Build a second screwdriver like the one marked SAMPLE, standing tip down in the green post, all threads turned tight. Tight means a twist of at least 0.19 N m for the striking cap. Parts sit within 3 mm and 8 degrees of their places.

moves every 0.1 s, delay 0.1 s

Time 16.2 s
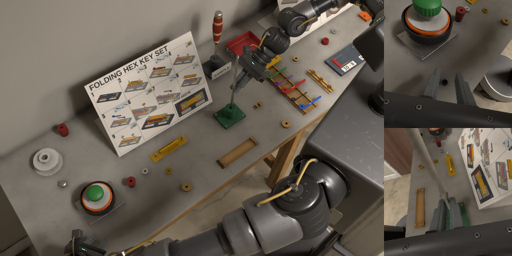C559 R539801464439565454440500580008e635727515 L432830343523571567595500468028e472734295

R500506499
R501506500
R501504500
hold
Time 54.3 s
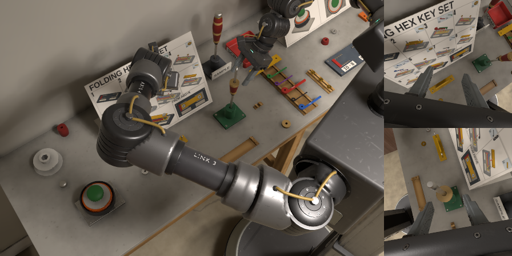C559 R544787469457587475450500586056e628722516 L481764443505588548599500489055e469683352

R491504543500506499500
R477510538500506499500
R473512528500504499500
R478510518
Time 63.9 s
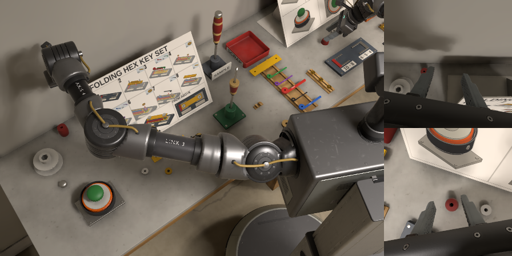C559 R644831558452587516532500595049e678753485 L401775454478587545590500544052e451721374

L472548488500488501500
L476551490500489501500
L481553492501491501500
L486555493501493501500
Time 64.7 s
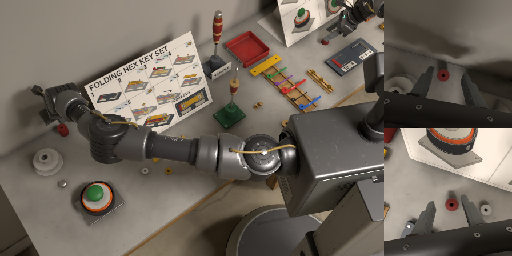C559 R644831558452587516532500595049e678753485 L384816446468587537576500565052e451736380

L501523501
L501511500
hold
hold
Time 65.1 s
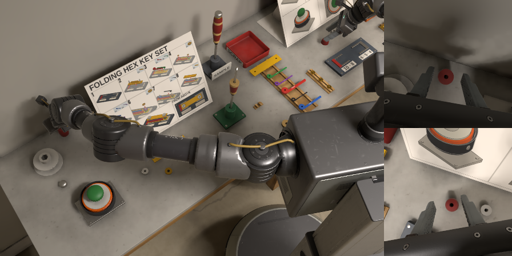C559 R644831558452587516532500595049e678753485 L384827446467587537575500566052e451741383

hold
hold
L500504500
L499509501
L499514501
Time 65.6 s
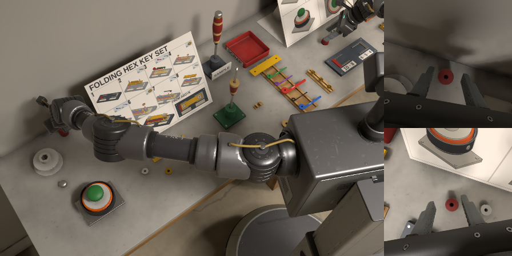C559 R644831558452587516532500595049e678753485 L384828446467587538575500566052e451741383

L499516501
L500516500
L500514500
L500511500
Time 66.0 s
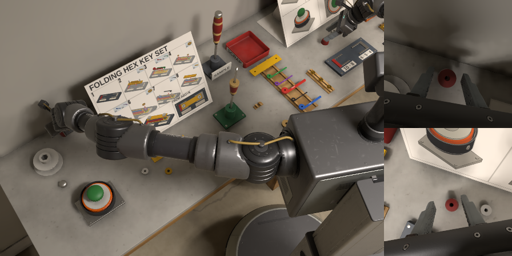C559 R644831558452587516532500595049e678753485 L384834446467587537575500566052e452745386

L500507500
L500503500
hold
hold
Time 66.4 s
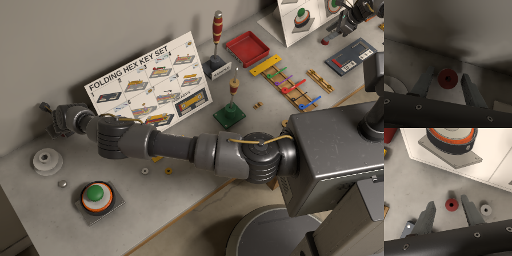C559 R644831558452587516532500595049e678753485 L383837446467587538576500566052e453747387

L500500500500500500460
L500500500500500500460
L501500500500500500460
L500499500500500500460
L500499500500500500490
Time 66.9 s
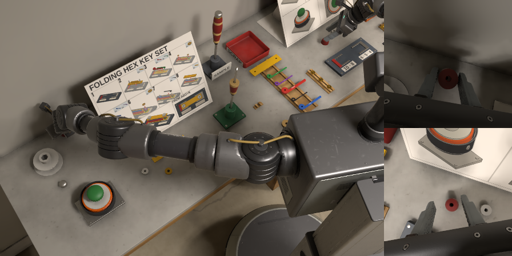C559 R644831558452587516532500595049e678753485 L384837446467587538575500566036e453748387

L500500500500500500490
L501500499500500500490
hold
L500499500
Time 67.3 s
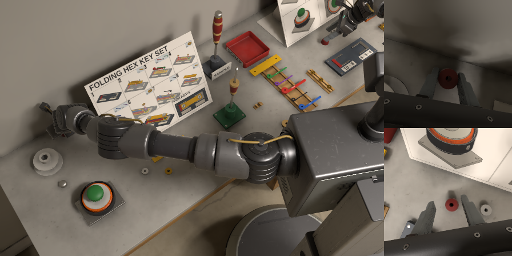C559 R644831558452587516532500595049e678753485 L384837446467587538575500566035e453748387

hold
hold
hold
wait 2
L500489500
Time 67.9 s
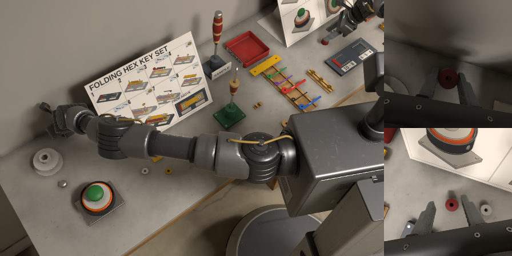C559 R644831558452587516532500595049e678753485 L384837446467587538576500566035e453748387

L501477500
L501462500
L503452500
L504445501
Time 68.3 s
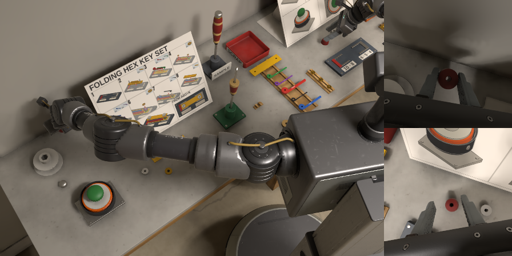C559 R644831558452587516532500595049e678753485 L384826446467587538575500566035e451743383

L506443501
L509443502500502500500
L512443503500504500500
L515445503500507500500
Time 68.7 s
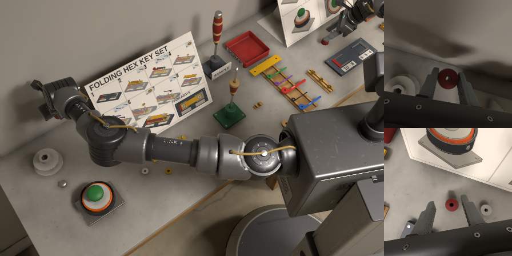C559 R644831558452587516532501595049e678753485 L387804447468586539577500564035e450734376

L518447504499510500500
L522451505499513500500
L526455506500515499500
L529459506500517499500
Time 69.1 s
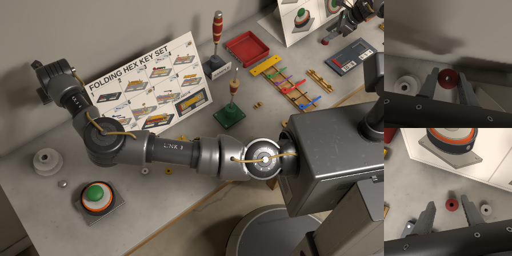C559 R644831558452587516532500595049e678753485 L394783449473586543585501553035e450728372

L532462505500517499500
L536466506500517500500e501488496
L539470506500517500500e501488496
L541472506500518500500
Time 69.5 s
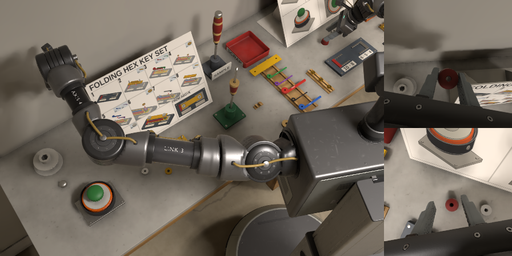C559 R644831558452587516532500595049e678753485 L407769451484586548595500532035e451724370

L543475506500518499500
L545479506499517499500
L547482506499517499500
L549484505500518500500
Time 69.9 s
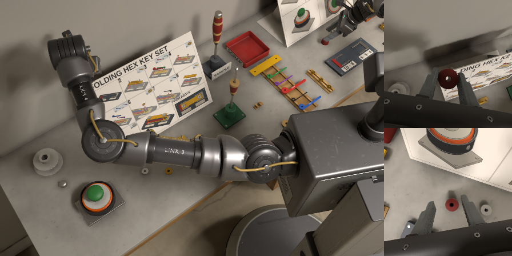C559 R644831558452587516532500595049e678753485 L424760453495587550600500509035e451720368

L549486504500518499500
L549489505500518499500
L550491505500517499500
L550493505500517499500e502492500
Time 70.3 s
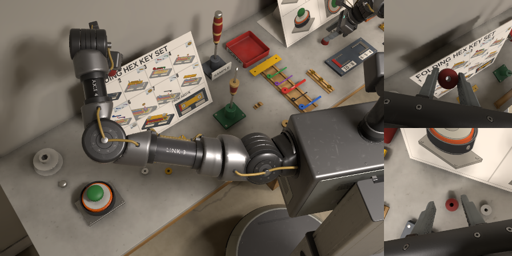C559 R644831558452587516532500595049e678753485 L443755454507587549599501485035e452716366

L550493504500517499500e502491502
L551494504500518499500e502491504
L551496503500518499500
L551498503500518499500
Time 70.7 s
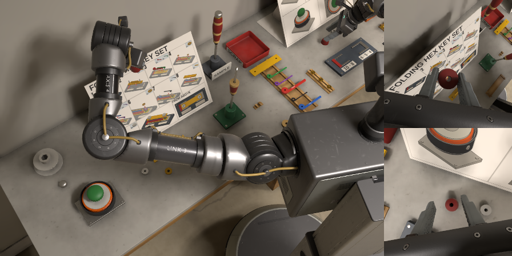C559 R644831558452587516532500595049e678752485 L463752456518587546593501462035e453713367

L550499503500517499500
L551500503500517499500
L551501503500517500500
L551502503500518500500e505487514
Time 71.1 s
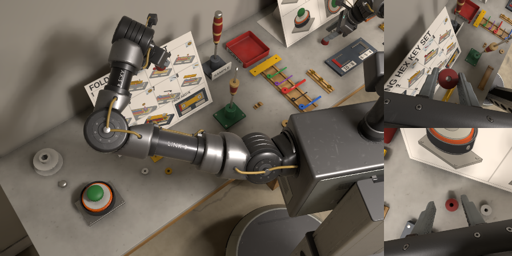C559 R644831558452587516532500595049e678753485 L483752457528587541582501442035e454711370

L550502503500518499500e506485515
L551503502499517499500
L552504502499516499500
L554506503500515499500
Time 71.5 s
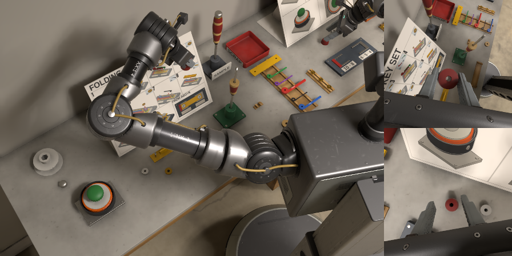C559 R644831558452587516532500595049e678752485 L502753458537587533566501425035e456705376

L555507503500513499500
L555508504500509499500e511487527
L551509504500506499500e513486527
L539510504
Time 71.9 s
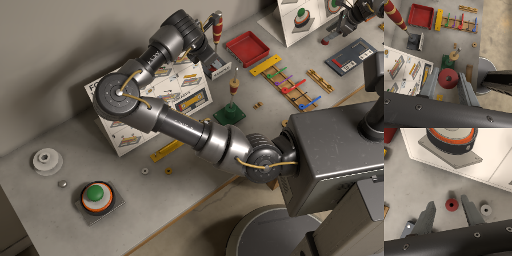C559 R644831558452587516532500595049e678753485 L523756459541587527554500416035e459700386

L527509503
L513506502
L505502500500501499500
hold
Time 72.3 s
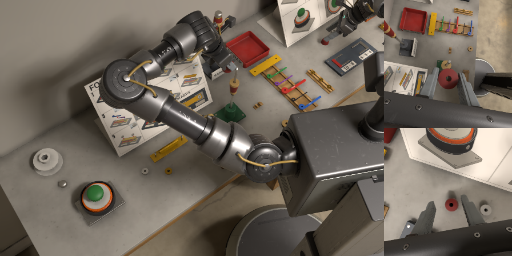C559 R644831558452587516532500595049e678753485 L533759460542587526552500415035e463697393

hold
hold
hold
L505500503
L510500506
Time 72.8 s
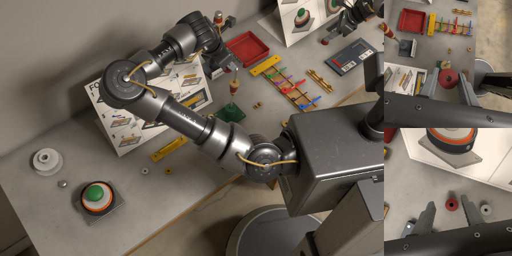C559 R644831558452587516532500595049e678753485 L533759460543587526551500414035e463698393

L515501509
L518501511
L516503509500499500500
L511503506
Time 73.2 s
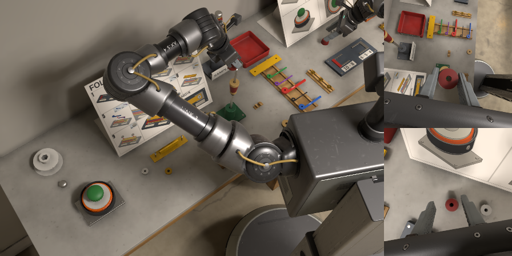C559 R644831558452587516532500595049e678753485 L538760463543587525551500414035e466696399

L505505502
L501505501
L500506500
L500505500
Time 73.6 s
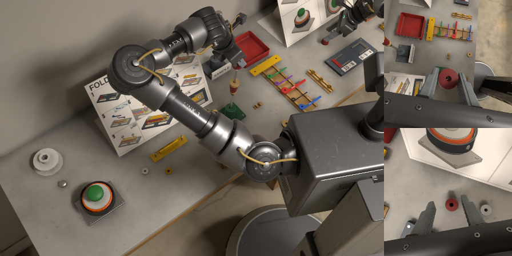C559 R644831558452587516532500595049e678753485 L541761465542587526552500415035e467696402

L500505500
L500503500
L500502499
hold
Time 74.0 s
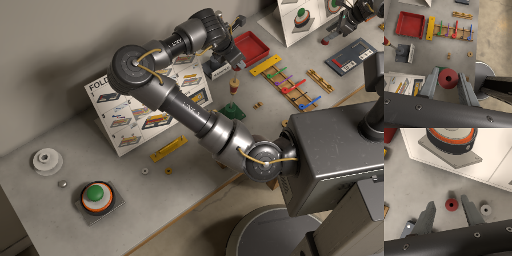C559 R644831558452587516532500595049e678753485 L541763465543587526552500415035e467697403

hold
hold
L500504500e501498500
L500510500
L500517500
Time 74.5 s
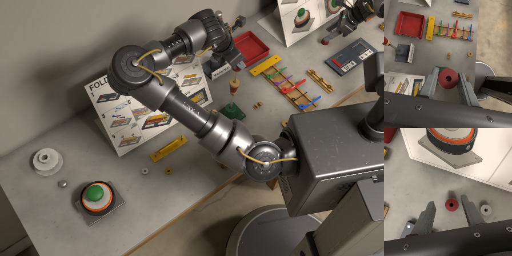C559 R644831558452587516532500595049e678753485 L541764465543587526552500415035e467697403

L500522500
L500526500
L499529499
L500526499
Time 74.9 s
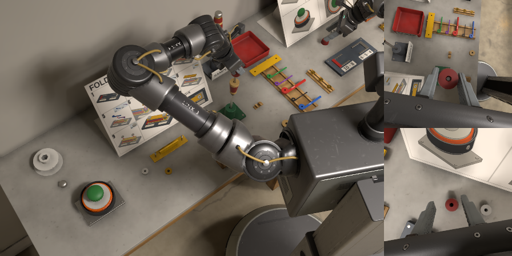C559 R644831558452587516532500595049e678753485 L541772465543587526552500415035e466700405

L500522500
L500515500
L500510500
L500505499
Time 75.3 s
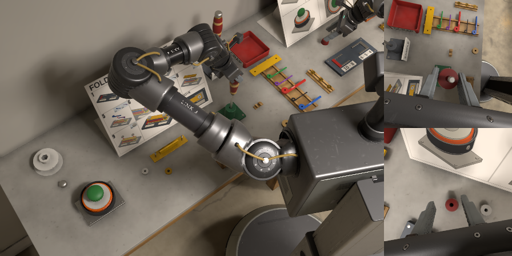C559 R644831558452587516532500595049e678753485 L541782465543587526552500415035e465706408

hold
hold
hold
L500500500500500500524
hold
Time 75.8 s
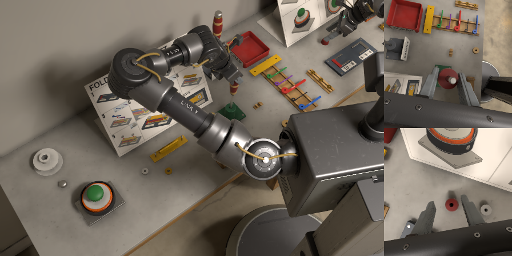C559 R644831558452587516532500595049e678753485 L541783465543587526552500415035e465707408

hold
hold
L500500500
hold
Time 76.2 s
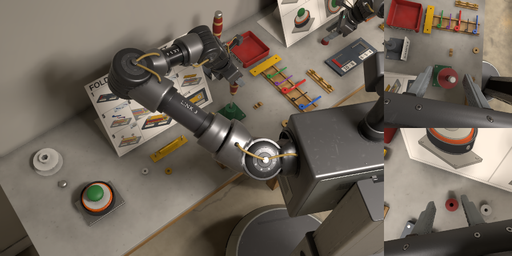C559 R644831558452587516532500595049e678753485 L541783465543587526552500415059e465707408

L500499500
L501491501
L505482503e508485501
L518474509
L533472514
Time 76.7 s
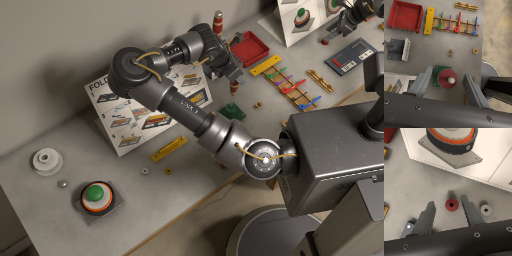C559 R644831558452587516532500595049e678753485 L541780466543587526552500415059e466704408

L546480515
L553492513
L554508507e539491541
L551521501500500500496e538499541
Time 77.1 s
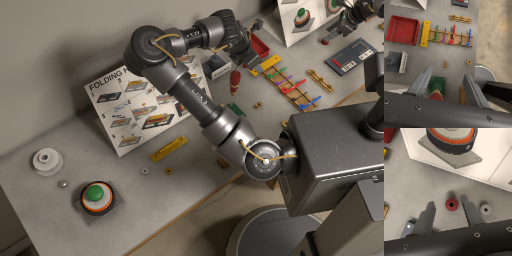C559 R644831558452586516532500595049e678753485 L557772471542587526552500415059e477696419

L544533494e534510539
L539540491500500499494e531519537
L533546488
L529549486501500500497
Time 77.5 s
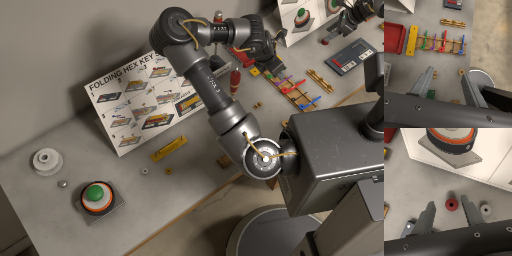C559 R644831558452586516532500595049e678753485 L576783470542587526552500415053e492698435

L525551485
L522551484e524540528
L518552483e522543524
L516552482e520547520
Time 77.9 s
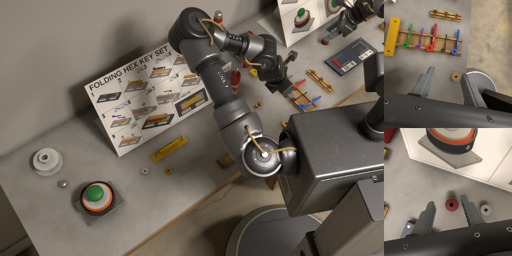C559 R644831558452587516532500595049e678753485 L587803464542587526552500415050e503713448

L513550483e516549515
L511547485e512550510
L507537489e507540505
L504526493e503527503
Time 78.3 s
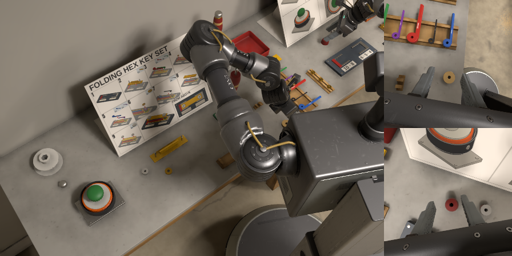C559 R644831558452586516532500595049e678753485 L593824458542587526552500415050e510732455

L501513497e500513501
Le499506500
hold
hold
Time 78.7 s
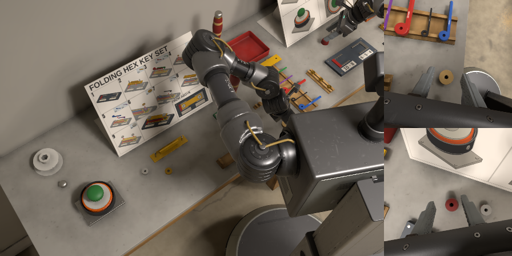C559 R644831558452587516532500595049e678753485 L593831456542587526552500415050e511740455

hold
hold
L500500500500497499500
L501502500499494499500
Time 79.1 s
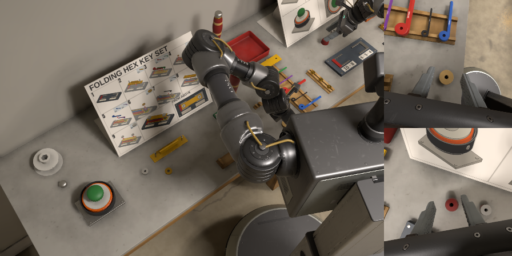C559 R644831558452586516532500595049e678753485 L593831456542587526553500415050e511739455

L501504500499490499500
L501505500500487500500
L500510499500486500500
L500514500500487500500
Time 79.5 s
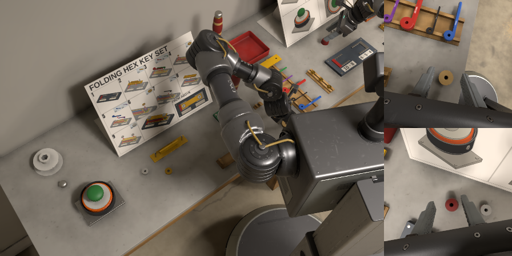C559 R644831558452587516532500595049e678753485 L594832456539586532565499424050e514741456

L500517500500491500500e513511504
L500516500e508512500
L500513499e502511499
L499509499e499509498
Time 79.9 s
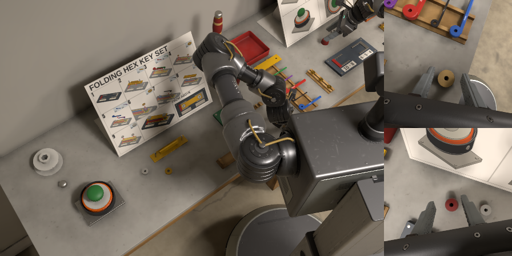C559 R644831558452587516532500595049e678752485 L594839456535587535572499431050e519745458

Le500504498
hold
L500500500
L500500500500500500460
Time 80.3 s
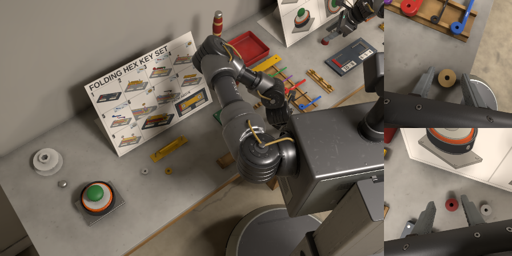C559 R644831558452587516532500595049e678753485 L594840456535587536572499431050e519747457

L500500500500499500460
L500500500500500500460
L500500500500500500467
L500500500
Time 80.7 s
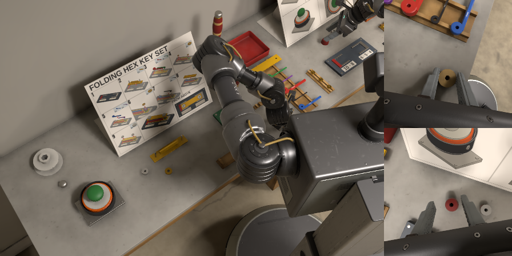C559 R644831558452586516532500595049e678753485 L594840456535587536572499431032e519748457

hold
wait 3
L500490500
L499478500
L498464501500501500500
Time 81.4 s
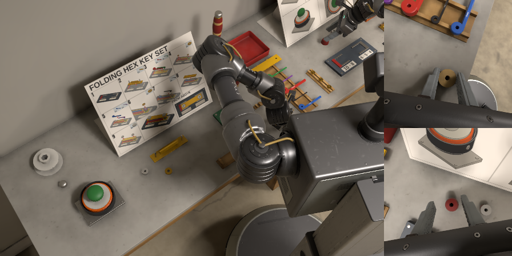C559 R644831558452587516532500595049e678753485 L594839456535587536572499431032e519747457

L496455502500502501500
L492448503500504501500
L489446503500505500500
L486446504500505500500e477445483
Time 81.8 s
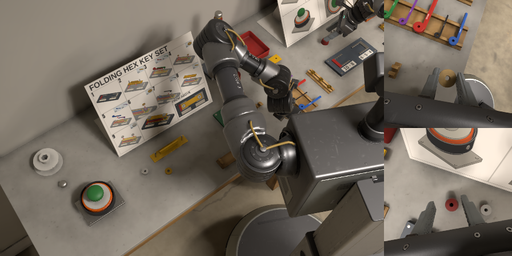C559 R644831558452586516532501595049e678753485 L592822457536587535570500429032e519729457

L484446505500505500500e474447478
L482447505500505500500e468451472
L480449505500506500500e463458467
L477450505500506500500e462464463
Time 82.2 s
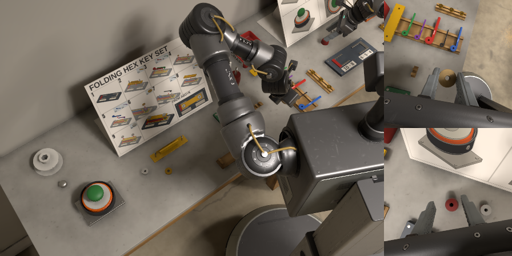C559 R644831558452587516532501595049e678753485 L586801458538587533565500424032e508708449

L475451506500506500500e461469460
L472453506499505500500e461476458
L469455506499505500500e462481456
L466457505500505500500e463486455
